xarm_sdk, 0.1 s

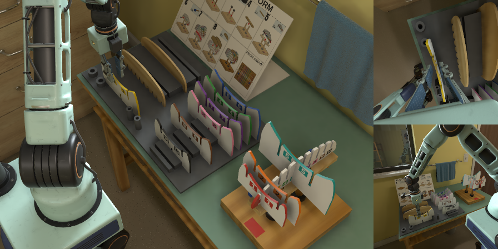R 363 375 113, -1 0 -100, 100 0 -1, 22. Base. Camera -65 -584 1195, 36 49 -80, 80 -60 -1
arm.set_servo_cartesian([363.2, 375.4, 112.7, -179.7, 0.2, 90.0])
arm.set_gripper_position(135)
base.move(0.0, 0.0, 0.0)

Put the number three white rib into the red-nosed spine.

arm.set_servo_cartesian([362.8, 375.0, 97.5, -180.3, 0.1, 90.0])
